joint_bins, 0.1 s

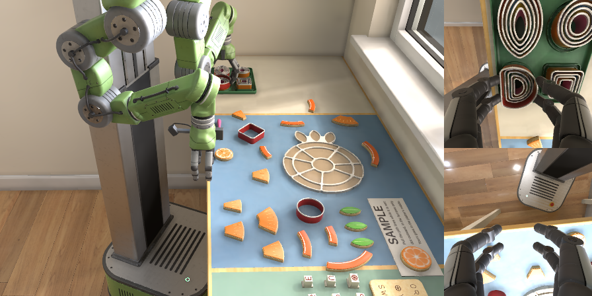R joints -6 -63 57 122 112 157 9, 239 -182 69, 0 0 -100, -33 95 0, 53, tips 18 -34 146, 18 35 146, -18 35 146, -18 -35 147. L joints 93 -63 63 111 123 144 -128, 69 378 43, 0 -1 -100, 92 39 0, 57, tips 19 37 147, 18 -36 147, -18 -36 147, -18 36 146. Torso joints 679. Base. Camera 621 -1024 825, -29 75 -60, 93 38 2

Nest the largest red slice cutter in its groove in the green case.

128 128 128 128 128 128 128 108 128 128 128 128 128 128 128 128 128 128 128 128 128 129 126 128 130 126 129 86 128 128 128 128 128 128 128 128 128 128 128 128 128 128 128 128
